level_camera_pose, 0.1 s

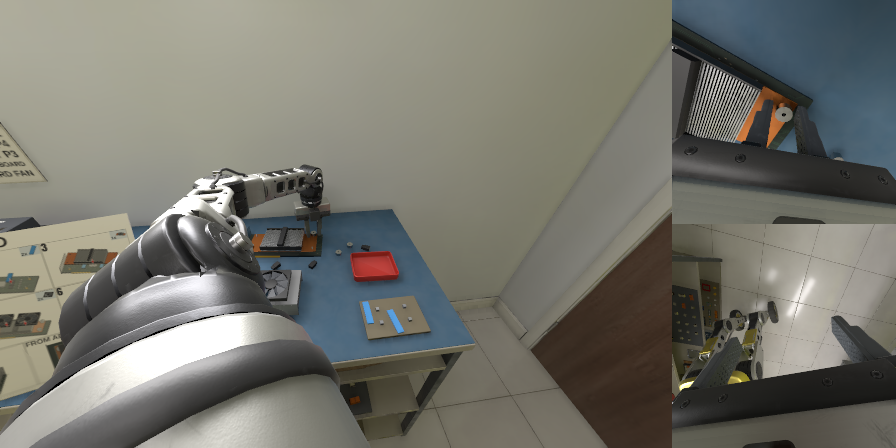R 394 218 -258, 0 100 0, 54 0 -84, 110. L -78 478 620, 0 100 0, 95 0 30, 28. Base. Head 57 36. Camera 1361, 0 58 81, 100 0 0
R599555186500600500554500416110 L481620405500600500595500530028 B500500500 E500500

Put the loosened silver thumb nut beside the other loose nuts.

L481620405500600500598500479028 E499500
